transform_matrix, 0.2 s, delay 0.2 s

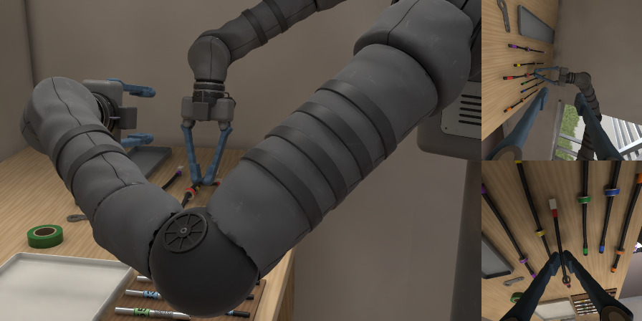R 600 -14 838, -10 27 -96, -94 -34 0, 6. L 538 208 1026, 33 -91 -24, 8 -22 97, 58. Camera -199 946 1295, 56 -76 -32, -81 -59 -1
right matrix: 0.328 -0.939 -0.098 0.600 -0.900 -0.343 0.269 -0.014 -0.287 0.000 -0.958 0.838; gripper: 0.006
left matrix: 0.940 0.082 0.332 0.538 0.342 -0.222 -0.913 0.208 -0.001 0.971 -0.237 1.026; gripper: 0.058

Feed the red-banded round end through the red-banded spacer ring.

right matrix: 0.343 -0.939 0.022 0.599 -0.937 -0.343 -0.064 -0.009 0.067 0.001 -0.998 0.812; gripper: 0.000
